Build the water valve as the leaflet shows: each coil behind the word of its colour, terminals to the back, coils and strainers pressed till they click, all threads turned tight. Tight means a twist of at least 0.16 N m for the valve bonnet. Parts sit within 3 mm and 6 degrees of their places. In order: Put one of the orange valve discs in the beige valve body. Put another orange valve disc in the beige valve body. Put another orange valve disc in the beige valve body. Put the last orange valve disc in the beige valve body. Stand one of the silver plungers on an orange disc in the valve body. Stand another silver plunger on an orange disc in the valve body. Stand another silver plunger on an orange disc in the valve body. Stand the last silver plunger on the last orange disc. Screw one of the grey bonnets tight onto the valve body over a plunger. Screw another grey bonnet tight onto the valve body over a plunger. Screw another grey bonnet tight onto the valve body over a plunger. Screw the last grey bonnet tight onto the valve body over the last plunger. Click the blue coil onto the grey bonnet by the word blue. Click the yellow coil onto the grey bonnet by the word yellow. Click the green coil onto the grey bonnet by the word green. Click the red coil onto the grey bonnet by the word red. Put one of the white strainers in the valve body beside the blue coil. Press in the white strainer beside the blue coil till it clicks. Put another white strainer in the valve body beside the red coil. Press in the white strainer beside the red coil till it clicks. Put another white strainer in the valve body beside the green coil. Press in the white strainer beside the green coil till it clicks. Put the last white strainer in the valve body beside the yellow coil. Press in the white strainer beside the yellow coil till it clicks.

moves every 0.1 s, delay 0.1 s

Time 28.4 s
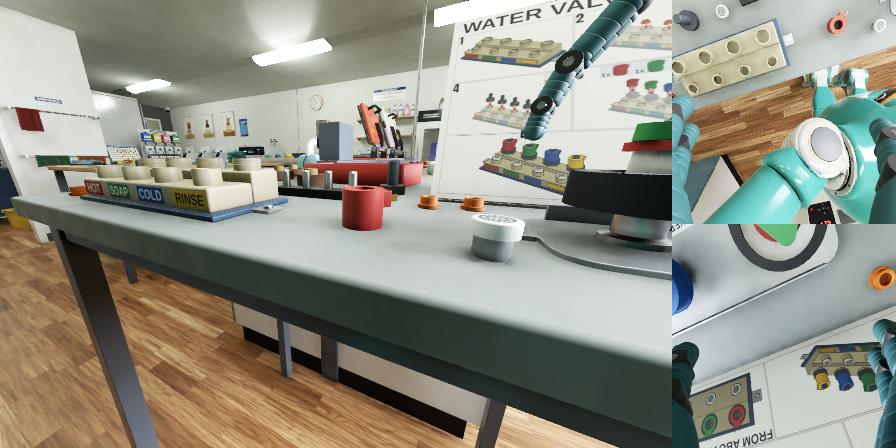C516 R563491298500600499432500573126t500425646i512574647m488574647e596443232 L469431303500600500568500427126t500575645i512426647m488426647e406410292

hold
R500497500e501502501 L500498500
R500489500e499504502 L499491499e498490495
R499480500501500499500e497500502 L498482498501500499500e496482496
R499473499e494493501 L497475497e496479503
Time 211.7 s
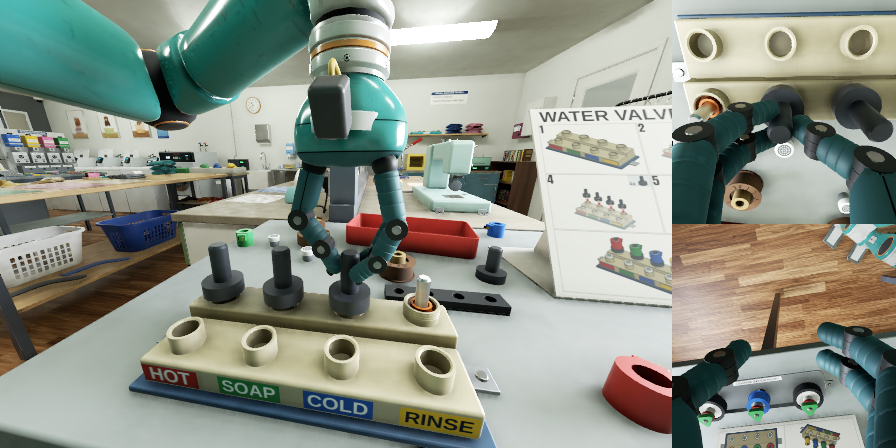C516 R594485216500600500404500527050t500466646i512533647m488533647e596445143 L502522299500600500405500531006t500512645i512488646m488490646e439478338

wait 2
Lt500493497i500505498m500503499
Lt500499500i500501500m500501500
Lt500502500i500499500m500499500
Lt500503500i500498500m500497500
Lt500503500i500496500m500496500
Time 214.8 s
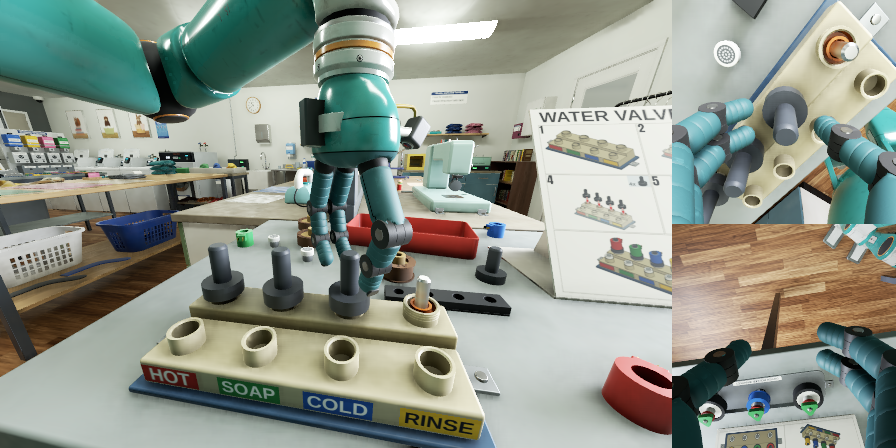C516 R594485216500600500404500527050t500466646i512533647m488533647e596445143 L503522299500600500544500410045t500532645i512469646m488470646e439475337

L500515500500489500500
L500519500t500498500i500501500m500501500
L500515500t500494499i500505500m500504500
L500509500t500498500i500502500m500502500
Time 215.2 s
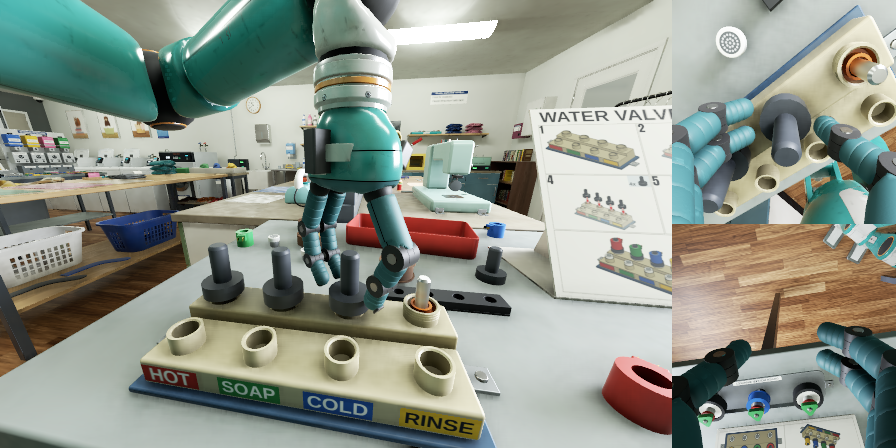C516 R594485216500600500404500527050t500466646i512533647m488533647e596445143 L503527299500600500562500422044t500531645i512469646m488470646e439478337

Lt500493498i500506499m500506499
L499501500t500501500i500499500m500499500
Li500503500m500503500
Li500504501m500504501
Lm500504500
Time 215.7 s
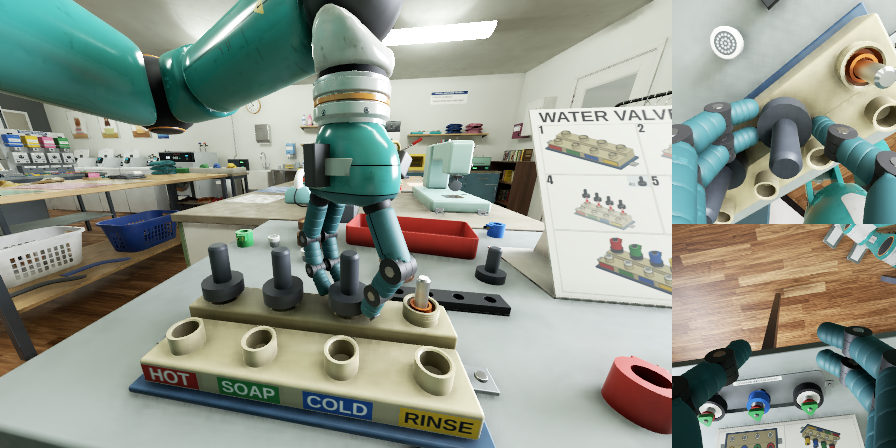C516 R594485216500600500404500527050t500466646i512533647m488533647e596445143 L503530298500600500562500422037t500528645i512473646m488474646e438479337

Lt500501500i500505500m500504500
Li500506500m500501500
Li500501499
Lt500494499i500504499m500504499
Lt500489498i500507498m500508498
Lt500491498i500507498m500507498
Lt500491498i500508498m500507498
Lm500508498
Lt500491498i500509498
hold
L500500500500502500500t500490498i500509497
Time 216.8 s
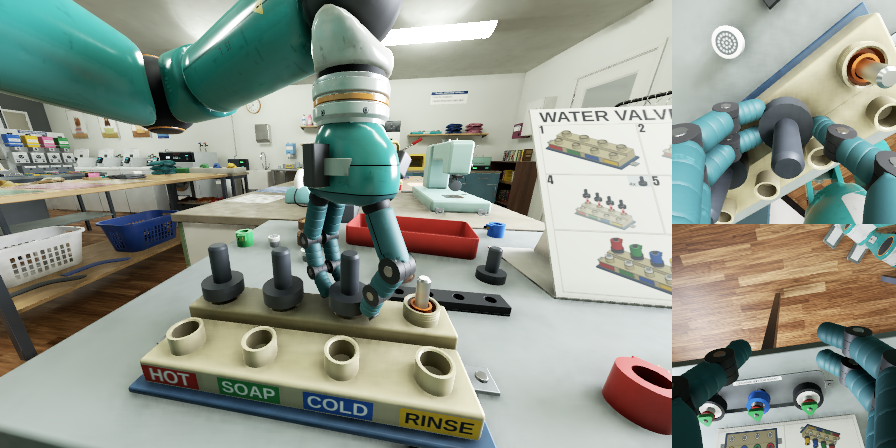C516 R594485216500600500404500527050t500466646i512533647m488533647e596445143 L502530299500600500562500422033t500528645i512478647m488478646e438479337

L500500500500513500500
L500500500500525500500m500508498e500497500
L500500500500534500500t500489497
L500500500501539500500i500509497
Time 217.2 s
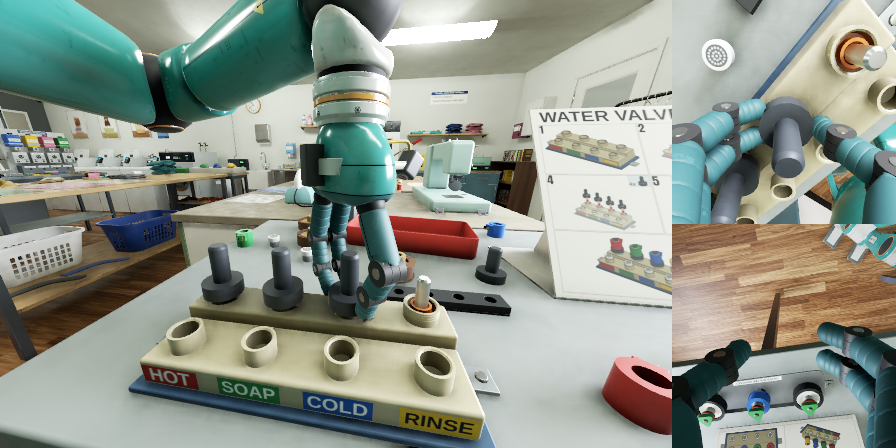C516 R594485216500600500404500527050t500466646i512533647m488533647e596445143 L502530299500600500546500411032t500528645i512479647m488478646e438478337

L500501500501544499500m500509497
L499500500500547499500t500488497i500510497
L499500500500549500500
L499501500501548500500
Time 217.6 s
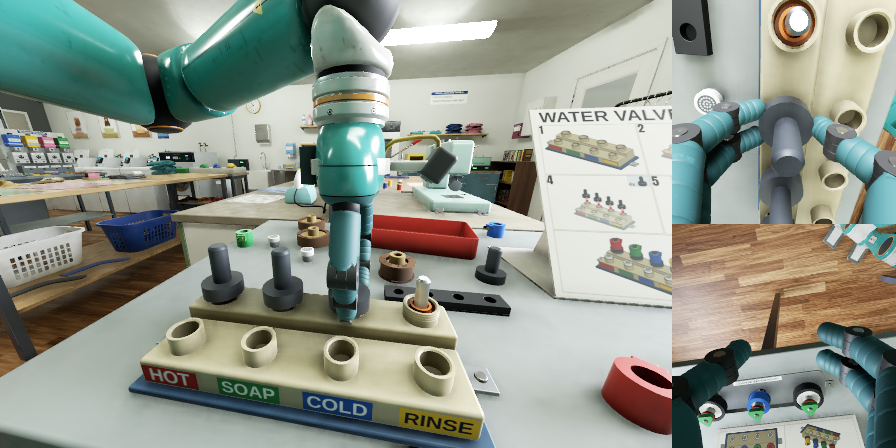C516 R594486216500600500404500527050t500466646i512533647m488533647e596445143 L503530299501600500475500403032t500528645i512479647m488478646e438479337

L499501500501545500500i500511497
L498500501500541500500
L498500501500535500500e498496500
L498501501501530500500
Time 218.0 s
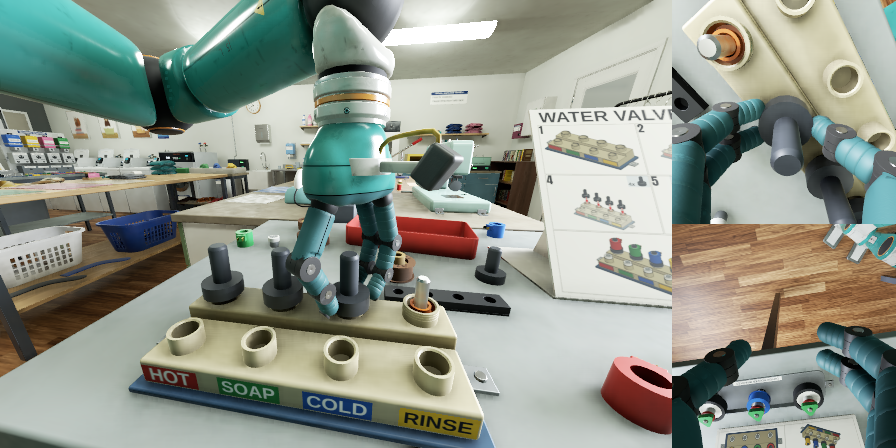C516 R594486216500600500404500527050t500466646i512533647m488533647e596445143 L503530299500600500426500433032t500528645i512478647m488478646e438479337

L498501501501523500500
L499501501500517500500
L499501500500509500500i500514496
L499501499500503500500
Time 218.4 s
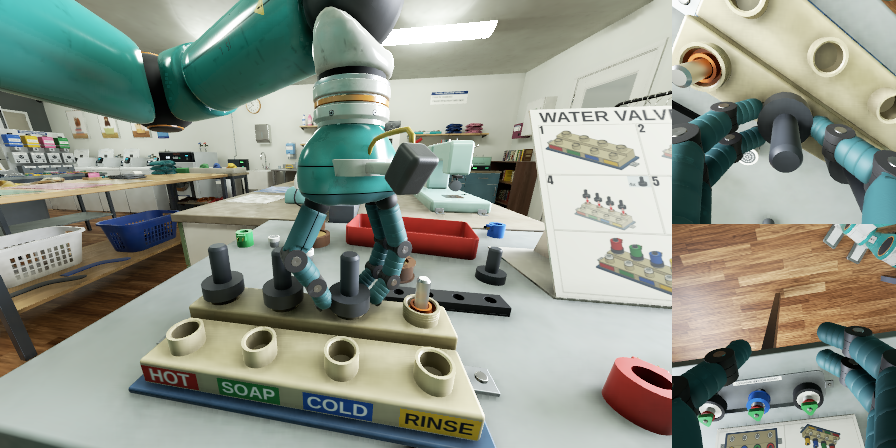C516 R594486216500600500404500527050t500466646i512533647m488533647e596445143 L502530299500600500407500464032t500527645i512477647m488479646e438478337

hold
hold
L500500500500500500500
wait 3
Lt500493498i500509497m500504499
Lt500499500i500502500m500501500
Lt500501500i500499500m500499500
Lt500502500i500498500m500497500
Lt500503500i500497500m500496500
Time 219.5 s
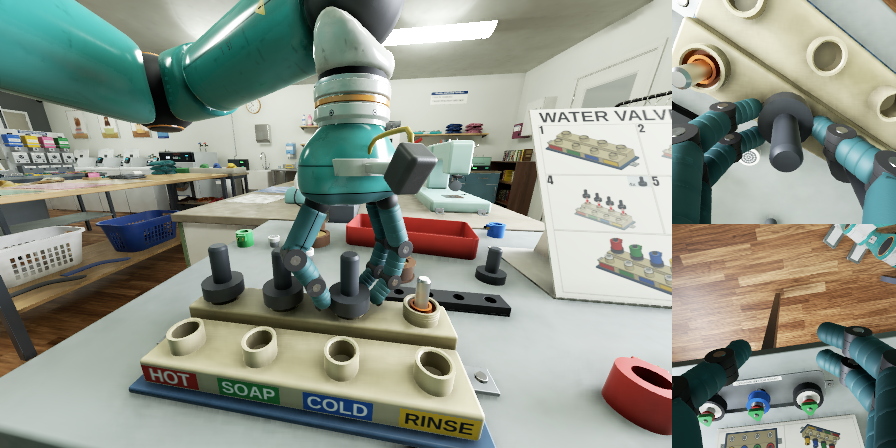C516 R594486216500600500404500527050t500466646i512533647m488533647e596445143 L503530299500600500407500464033t500528645i512476648m488479646e438478337

Lt500503500i500497500
Lm500498500
Lt500499500i500496499m500496500
L500499500t500499500i500498499m500496500
L500496500
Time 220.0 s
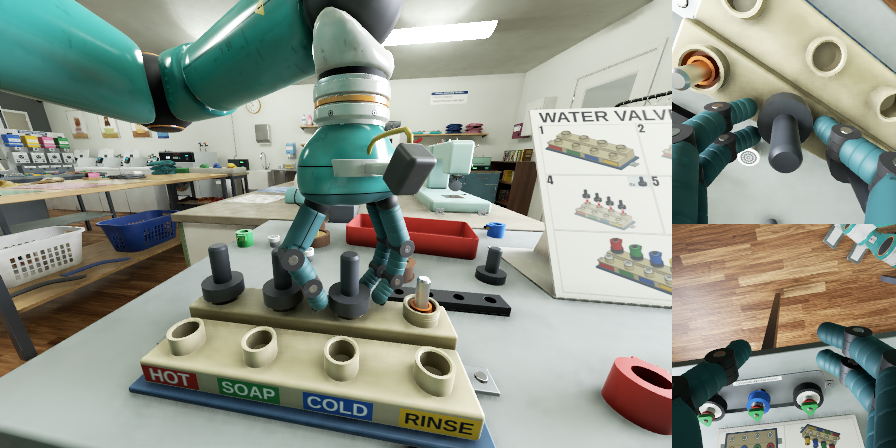C516 R594486216500600500404500527050t500466646i512533647m488533647e596445143 L502530299500600500406500465041t500531645i512471647m488474646e438478337

L499493499m500498500
L499489500
L500483500500499500500t500496500i500505500m500505500
L501475500500495500500m500505500
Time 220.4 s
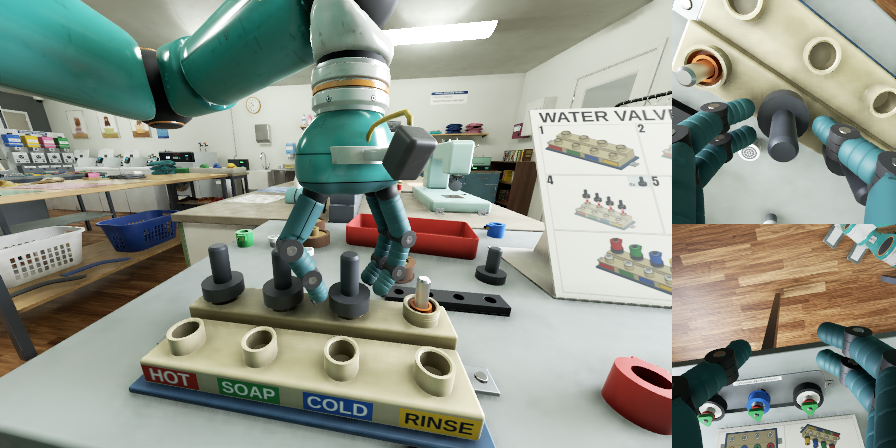C516 R594486216500600500404500527050t500466646i512533647m488533647e596445143 L502527299500600500406500465042t500530645i512470647m488471646e438477337

L503465501500490500500t500496500i500505500
L507455504500486500500
L518454510499484500500e515472499
L534463518499484500500t500497499i500503499m500503499e525473498
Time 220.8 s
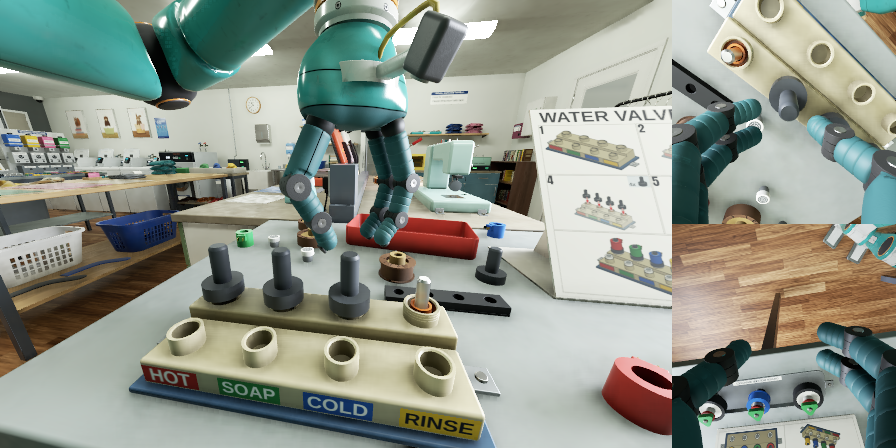C516 R594485216500600500404500527050t500466646i512533647m488533647e596445143 L504512300500600501412501452033t500526645i512475647m488476646e441469337

L547476526500484501500t500499500i500501500m500500501e533475496
L555489530500483500500m500500501e539485495
L557497532500483500500e542495494
L556502532500483500500i500499500
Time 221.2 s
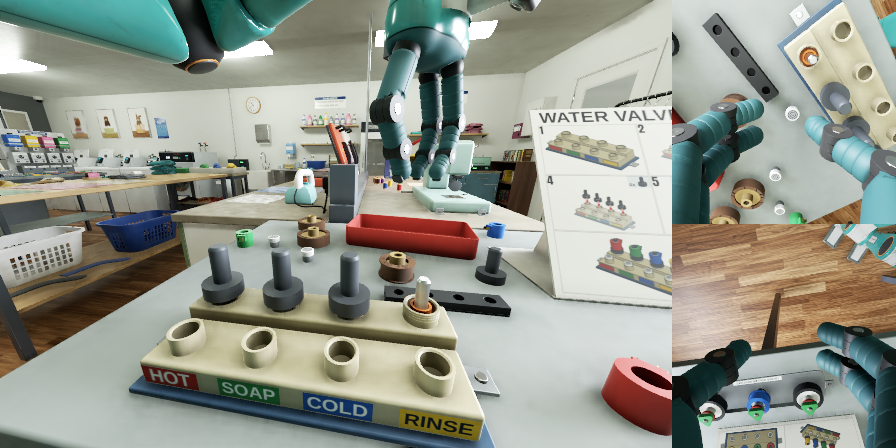C516 R594486216500600500404500527050t500466646i512533647m488533647e596445143 L519500308500600500424499434030t500525645i512477646m488477647e454459336

L557502532501483499500m500500499
L557505532501483499500
L553513529501484500500
L544528524501484500500
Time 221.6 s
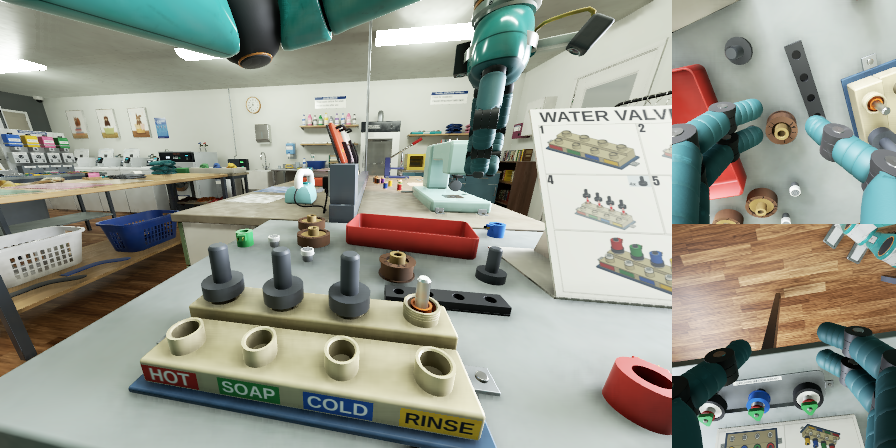C516 R594485216500600500404500527050t500466646i512533647m488533647e596445143 L547500323500600499447499415031t500525645i512476647m488476646e474459331

L532539518502483499500
L517542511501483499500
L507535505501484499500
L501525501501487500500
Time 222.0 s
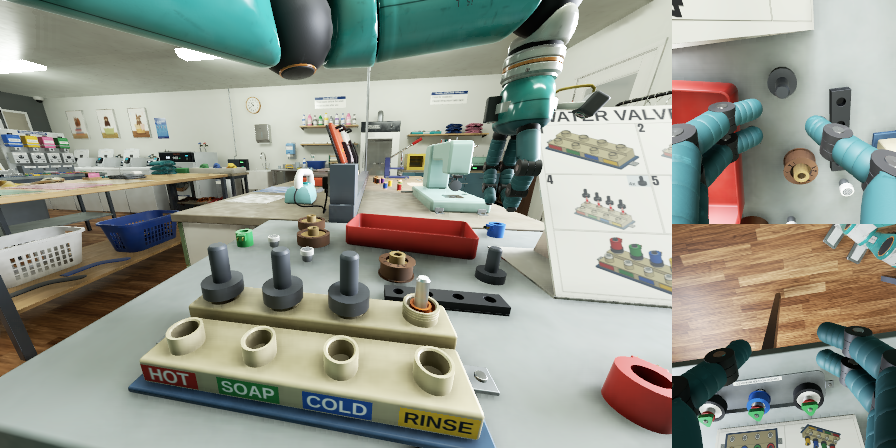C516 R594485216500600500404500527050t500466646i512533647m488533647e596445143 L561514330500600499469499405032t500525645i512476647m488476646e487466325

L500515500500491500500
L500507500
L500502500500499499500
hold
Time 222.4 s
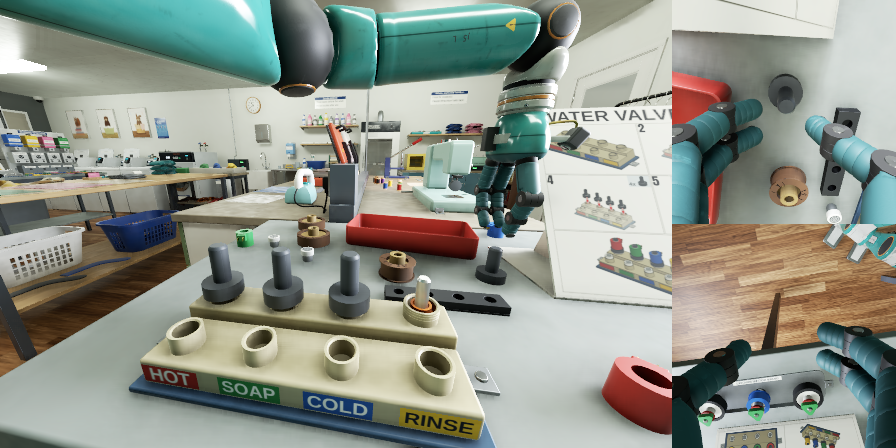C516 R594485216500600500404500527050t500466646i512533647m488533647e596445143 L562521331500600500483500401032t500525645i512476647m488476646e487469325

hold
L500507499
L499513497
L499518497
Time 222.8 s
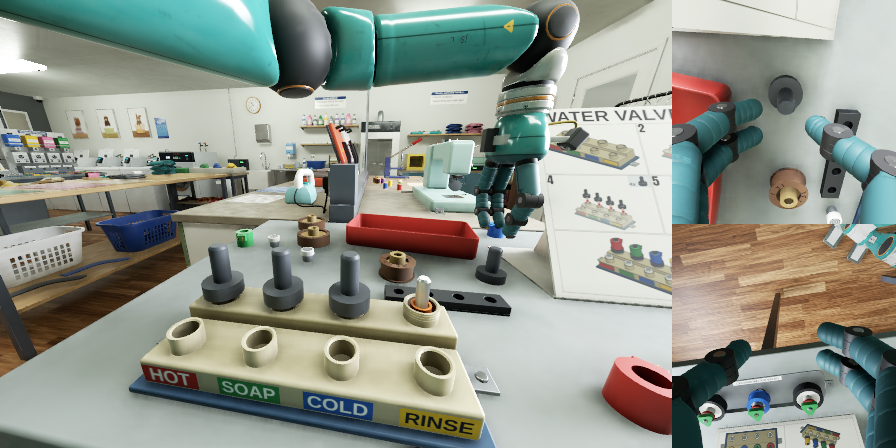C516 R594485216500600500404500527050t500466646i512533647m488533647e596445143 L562522331501600500483500401032t500525645i512476647m488476646e487470325

L499520498
L500519499
L500515500t500497500i500504500m500503500
L500510500t500498500i500502500m500501500
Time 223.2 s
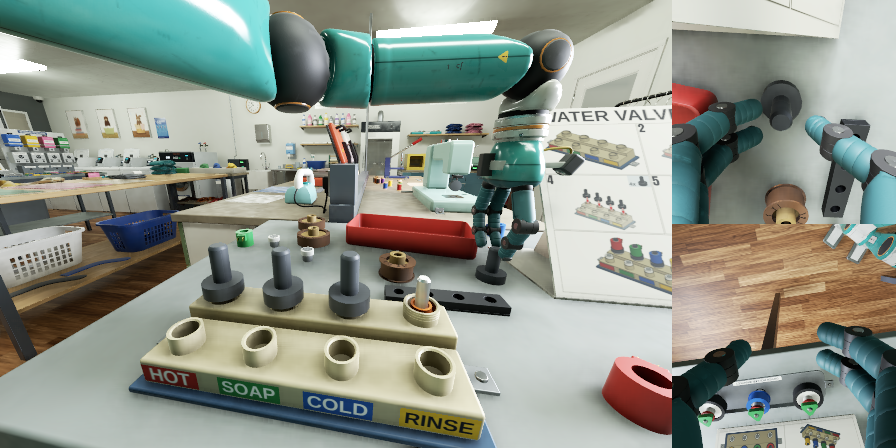C516 R594485216500600500404500527050t500466646i512533647m488533647e596445143 L561531330500600500483500401032t500525645i512476647m488476646e486474326

L500507500t500494499i500505499m500504499
L500503500t500499500i500501500m500501500
Lt500495499i500504499m500504499
Lt500500501i500500501m500501501
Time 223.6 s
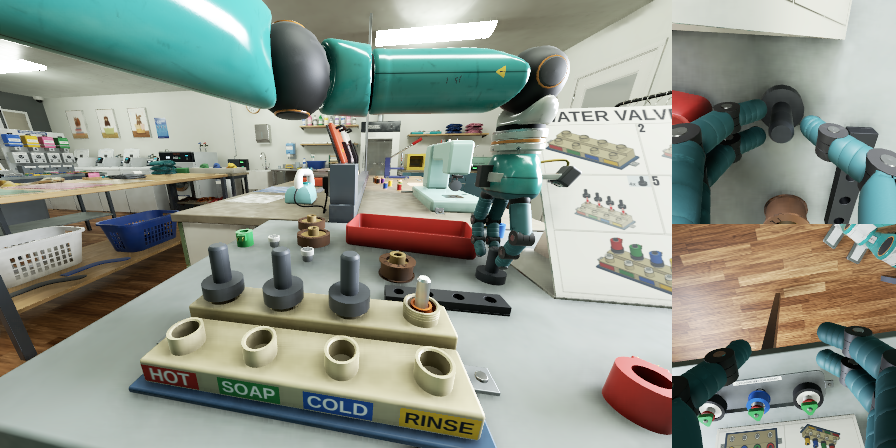C516 R594485216500600500404500527050t500466646i512533647m488533647e596445143 L562534330500600500483500401025t500521645i512479646m488479646e486476326

Lt500497500i500502500m500501500
Lt500498501i500503501m500502501
Lt500496500i500505500m500504500
Lt500496500i500505500
Lt500496500i500505500m500505500
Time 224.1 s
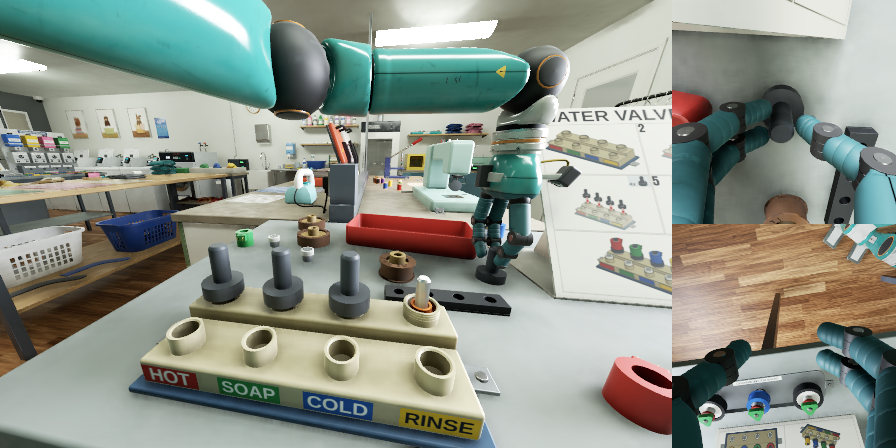C516 R594485216500600500404500527050t500466646i512533647m488533647e596445143 L561534330500600500483500401016t500517645i512484647m488482646e486476326

Lt500496500i500505500m500504500
Lt500496500i500505500m500504500
Lt500501500i500500499m500505500
Li500500499m500502500
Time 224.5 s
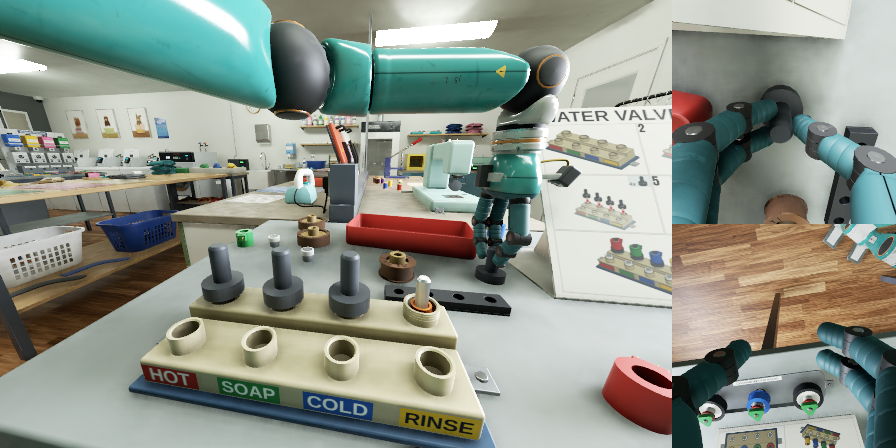C516 R594485216500600500404500527050t500466646i512533647m488533647e596445143 L561534330500600500483500401010t500514646i512487647m488486646e486476326

Lt500495498i500505498m500502499
Lt500490497i500507498m500503498
Lt500492498i500506499m500502499
L500496500t500493497i500506498m500504498
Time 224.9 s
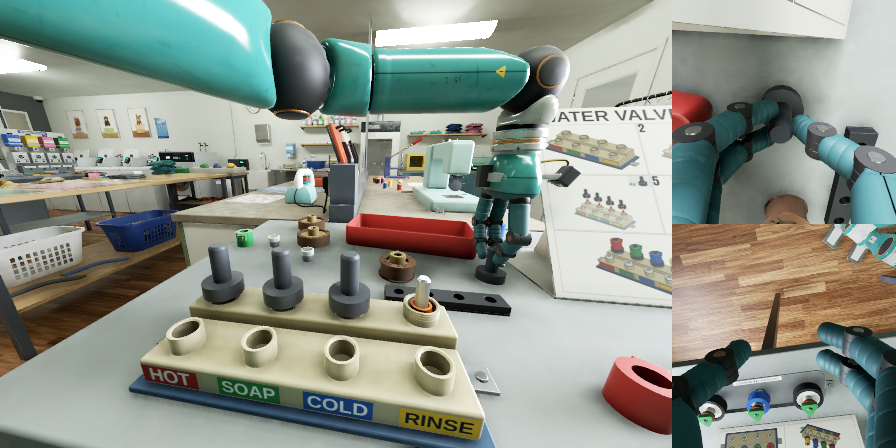C516 R594485216500600500404500527050t500466646i512533647m488533647e596445143 L561534330500600500483500401008t500513645i512488647m488487646e486476326

L500489500500498500500
L500479500500488501500
L499470499500475501500t500494498i500507498
L494459494500463500500
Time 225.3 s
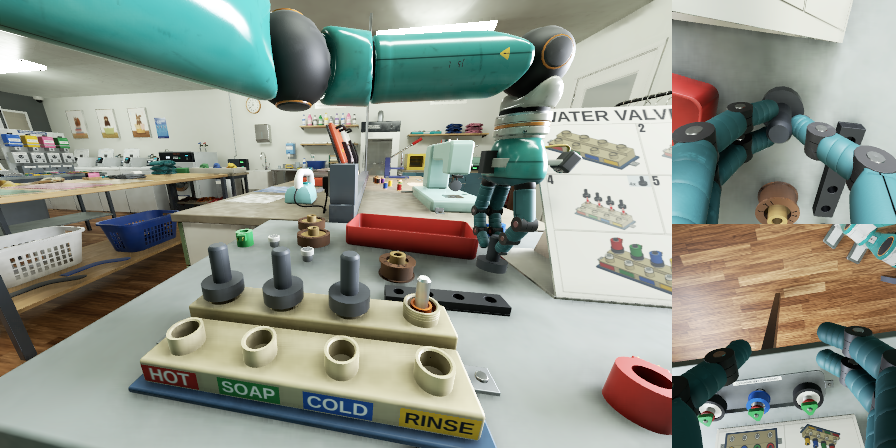C516 R594485216500600500404500527050t500466646i512533647m488533647e596445143 L561527330500600500496500400008t500513645i512488647m488487646e486473325

L486454488500456500500
L475462479499454501500
L465475471499455501500t500492497i500508497m500505499e469479513
L459487466499455501500t500491496m500506498e463475513
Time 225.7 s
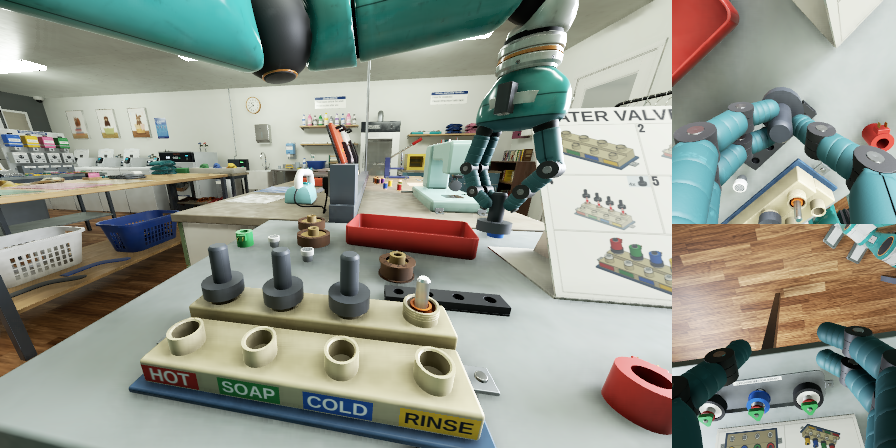C516 R594485216500600500404500527050t500466646i512533647m488533647e596445143 L553510323500600500556500417008t500513645i512488647m488487646e481465328

L456495464499455501500e463480510
L455500463499455501500
L455500463499453501500
L460502467498451501500
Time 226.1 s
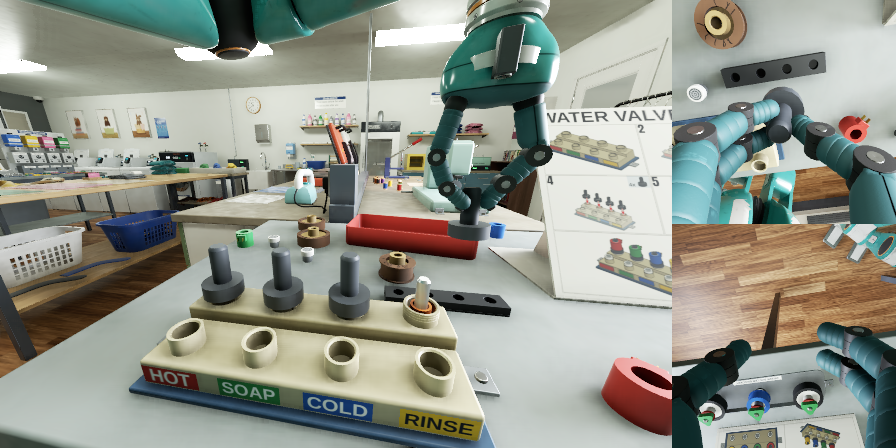C516 R594486216500600500404500527050t500466646i512533647m488533647e596445143 L534508308500600501596500471007t500513645i512488647m488487646e465456333

L468501472498451501500
L476500479499456501500
L485500487499464501500
L492500493499476501500i500509496e495493499
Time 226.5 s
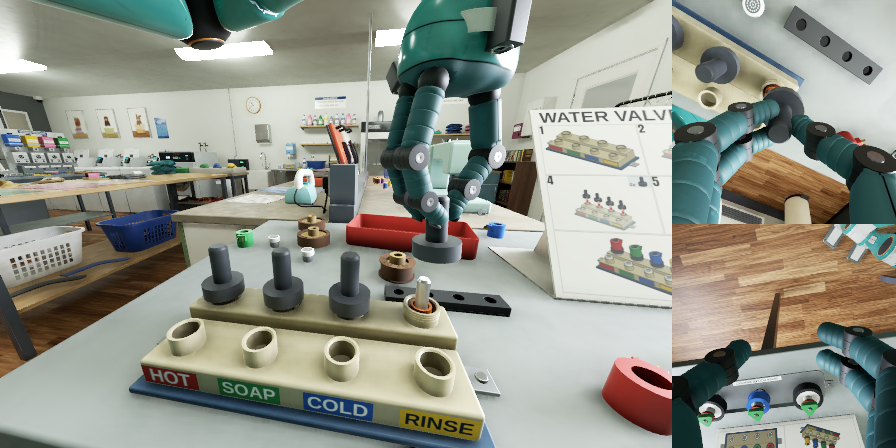C516 R594486216500600500404500527050t500466646i512533647m488533647e596445143 L522509298500600501595499531007t500512645i512488647m488487646e456453334

L497500497
hold
hold
L500501500
L499505500
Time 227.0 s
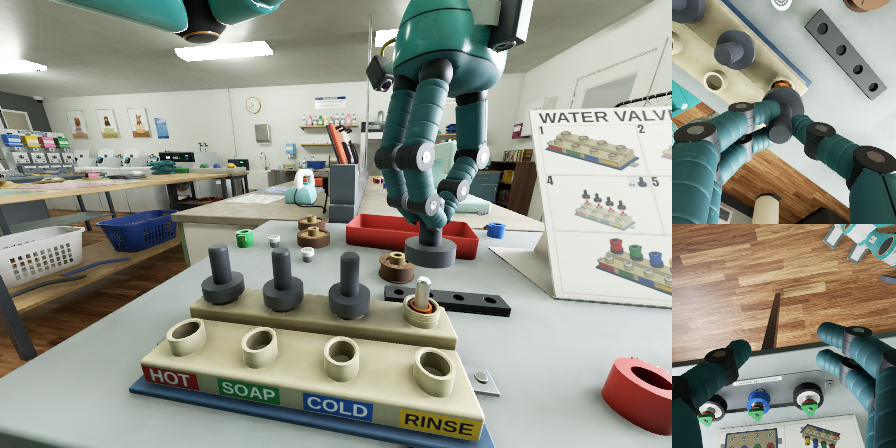C516 R594486216500600500404500527050t500466646i512533647m488533647e596445143 L520509296500600500586500550007t500513645i512489646m488487646e455451334

L498509500
L498510501
L499508501
L500507500
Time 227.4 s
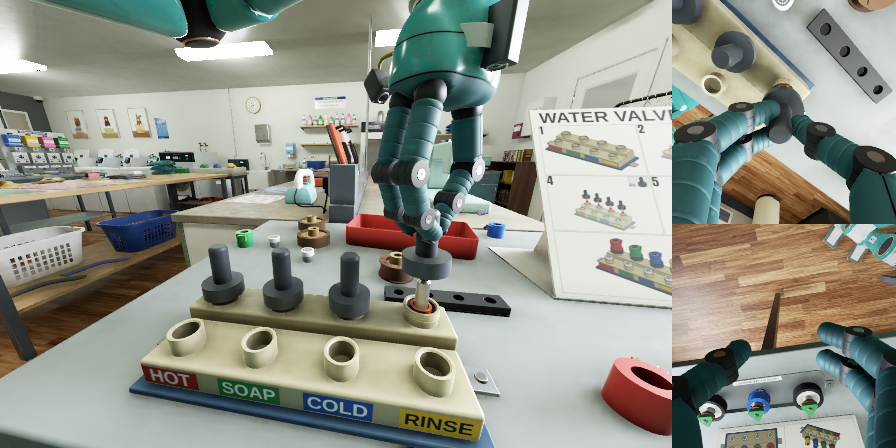C516 R594486216500600500404500527050t500466646i512533647m488533647e596445143 L519512296500600500586500550007t500513645i512489646m488487646e454453334

L500506500
L500505500
L500504500500496500500
L500503499500480500500
